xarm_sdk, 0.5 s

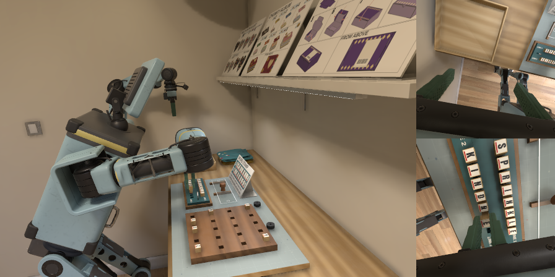R 387 0 77, -1 0 -100, 100 -1 -1, 16. L 358 394 352, 0 0 -100, 0 -100 0, 110. Base. Camera 326 -1093 554, 14 96 -24, 98 -16 -8
right.set_servo_cartesian([386.8, -0.2, 77.5, -179.5, 0.1, 89.2])
right.set_gripper_position(121)
left.set_servo_cartesian([357.9, 393.9, 351.9, 180.0, 0.0, 0.0])
left.set_gripper_position(850)
base.move(0.0, 0.0, 0.0)

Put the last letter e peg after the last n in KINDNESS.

right.set_servo_cartesian([385.8, -0.2, 58.6, -179.9, 0.1, 89.2])
right.set_gripper_position(222)
left.set_servo_cartesian([357.9, 394.0, 351.9, 180.0, 0.0, 0.0])
base.move(0.0, -0.1, 0.0)
